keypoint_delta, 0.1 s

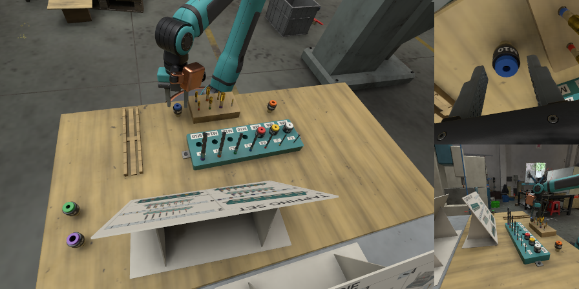R -78 565 545, 1 99 -16, 100 0 3, 46. Camera 627, 9 83 56, 99 -11 0

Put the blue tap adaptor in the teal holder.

R501521499499500499499500499
